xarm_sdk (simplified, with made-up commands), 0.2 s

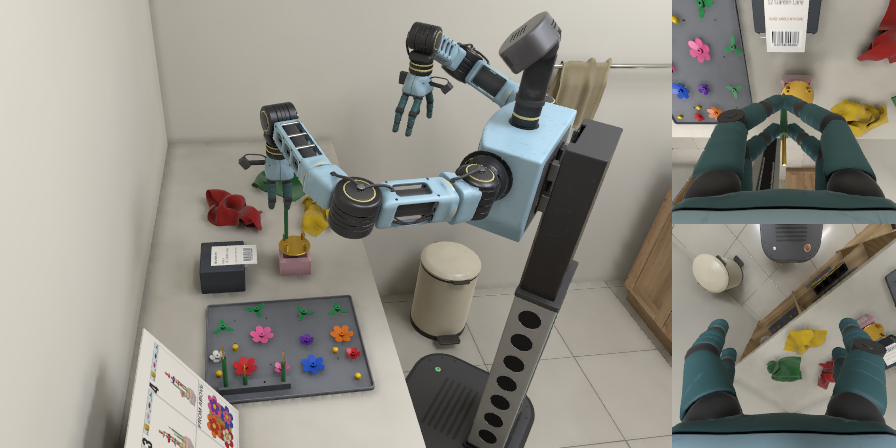R 345 -51 1189, 0 0 -100, 0 100 0, 112, tips 19 -66 131, 19 66 131, -19 66 131, -19 -66 131. L 501 336 1074, 0 1 -100, 65 -76 -1, 0, tips 19 5 130, 19 -6 130, -19 -10 131, -19 10 131. Base. Camera -180 1256 1855, 40 -70 -59, -85 -53 6
right.set_servo_cartesian([345.1, -51.3, 1189.0, -179.9, -0.1, 180.0])
right.set_gripper_position(850)
right.move_thumb(18.6, -65.8, 131.2)
right.move_index(18.6, 65.7, 131.2)
right.move_middle(-18.6, 65.7, 131.2)
right.move_ring(-18.6, -65.7, 131.2)
left.set_servo_cartesian([501.2, 335.9, 1073.5, -179.6, -0.1, 40.4])
left.set_gripper_position(0)
left.move_thumb(18.6, 4.7, 130.1)
left.move_index(18.6, -6.5, 130.3)
left.move_middle(-18.6, -10.2, 131.1)
left.move_ring(-18.6, 10.4, 131.1)
base.move(0.0, 0.0, 0.0)

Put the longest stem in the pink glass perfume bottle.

right.set_servo_cartesian([344.8, -51.1, 1189.1, -179.9, 0.0, 180.0])
left.set_servo_cartesian([506.3, 325.2, 1072.7, -180.0, -0.2, 40.3])
left.move_thumb(18.6, -2.9, 126.3)
left.move_index(18.6, 5.5, 124.4)
left.move_middle(-18.6, 4.7, 124.4)
left.move_ring(-18.6, -4.5, 124.4)
